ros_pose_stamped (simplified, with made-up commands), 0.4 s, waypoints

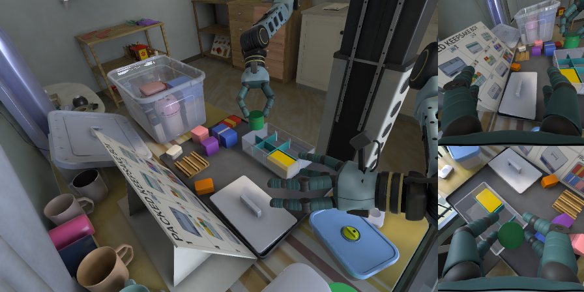R 273 -132 137, 44 46 -77, 71 -70 -1, 36, tips 19 -26 131, 19 26 131, -19 29 132, -19 -29 132. L 431 131 178, 31 -91 -28, -93 -24 -28, 112, tips 19 66 131, 19 -66 131, -19 -66 131, -19 66 131. Base. Camera 688 308 513, -40 -66 -63, -79 60 -12
right_pose: {position: {x: 0.2732, y: -0.1320, z: 0.1374}, orientation: {x: -0.867, y: -0.363, z: -0.312, w: 0.136}}
right_gripper: {position: 0.0362}
right_thumb: {thumb_x: 0.0185, thumb_y: -0.0263, thumb_z: 0.1306}
right_index: {index_x: 0.0186, index_y: 0.0260, index_z: 0.1308}
right_middle: {middle_x: -0.0186, middle_y: 0.0293, middle_z: 0.1317}
right_ring: {ring_x: -0.0186, ring_y: -0.0295, ring_z: 0.1316}
left_pose: {position: {x: 0.4306, y: 0.1309, z: 0.1776}, orientation: {x: 0.576, y: -0.554, z: 0.535, w: 0.274}}
left_gripper: {position: 0.1117}
left_thumb: {thumb_x: 0.0186, thumb_y: 0.0661, thumb_z: 0.1310}
left_index: {index_x: 0.0186, index_y: -0.0662, index_z: 0.1310}
left_middle: {middle_x: -0.0186, middle_y: -0.0662, middle_z: 0.1310}
left_ring: {ring_x: -0.0186, ring_y: 0.0661, ring_z: 0.1310}
base: {forward: 0.0000, left: 0.0000, turn_left: 0.000}

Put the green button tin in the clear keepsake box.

right_pose: {position: {x: 0.2960, y: -0.0785, z: 0.1355}, orientation: {x: -0.915, y: -0.217, z: -0.332, w: 0.081}}
right_gripper: {position: 0.0365}
right_thumb: {thumb_x: 0.0185, thumb_y: -0.0263, thumb_z: 0.1305}
right_index: {index_x: 0.0186, index_y: 0.0263, index_z: 0.1309}
right_middle: {middle_x: -0.0186, middle_y: 0.0158, middle_z: 0.1282}
right_ring: {ring_x: -0.0186, ring_y: -0.0160, ring_z: 0.1282}
left_pose: {position: {x: 0.4305, y: 0.1313, z: 0.1776}, orientation: {x: 0.575, y: -0.553, z: 0.536, w: 0.274}}
